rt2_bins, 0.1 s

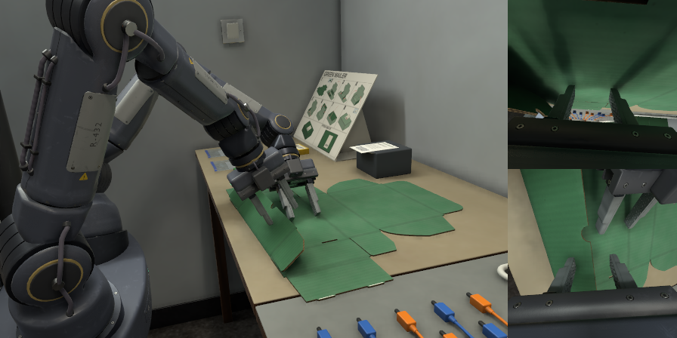R 460 -52 853, 42 0 -91, 91 -1 42, 50. L 528 -7 818, 0 -72 -69, 100 -1 0, 51. Base. Camera 233 -767 1173, 23 93 -29, 96 -27 -8

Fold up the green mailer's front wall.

0 128 128 128 128 128 128 139 128 128 128 128 128 128 138 128 128 128
